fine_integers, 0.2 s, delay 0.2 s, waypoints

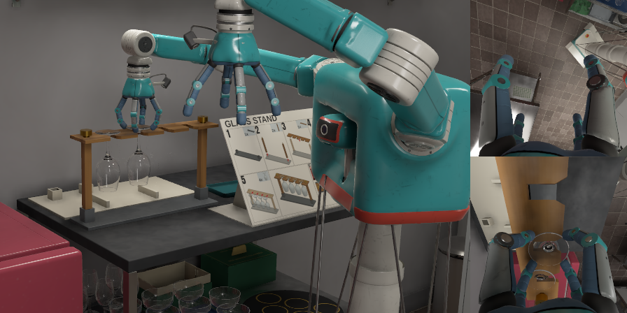R 530 -394 254, -1 0 -100, 29 96 0, 60, tips 0 -37 123, 37 0 123, 0 37 123, -37 0 123. L 436 398 436, 0 0 -100, 0 -100 0, 126, tips 0 73 123, 73 0 123, 0 -73 123, -73 0 123. Base. Camera 678 1633 656, -19 -95 -23, -98 19 3
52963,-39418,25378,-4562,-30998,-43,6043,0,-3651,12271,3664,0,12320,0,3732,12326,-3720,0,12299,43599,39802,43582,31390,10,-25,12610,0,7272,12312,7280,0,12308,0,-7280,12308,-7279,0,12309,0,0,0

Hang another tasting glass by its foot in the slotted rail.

53790,-40967,25052,-4519,-31046,0,4542,0,-3416,12260,3182,0,12232,0,3209,12235,-3254,0,12215,43565,39815,43589,31412,12,-17,12610,0,7273,12311,7281,0,12308,0,-7280,12308,-7280,0,12308,-36,-2,0
